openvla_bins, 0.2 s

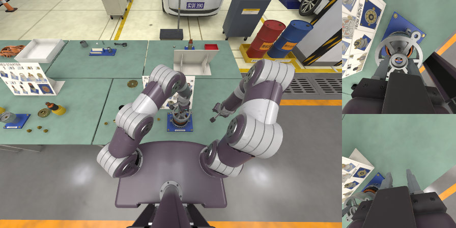R 328 -13 800, 15 10 98, 81 56 -18, 41. L 79 -19 838, 0 46 89, 34 83 -43, 51. Base. Head 0 62. Camera 921, 0 -47 -88

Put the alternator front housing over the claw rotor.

128 128 128 128 128 128 110 127 133 137 126 130 129 112 128 128 128 128 128
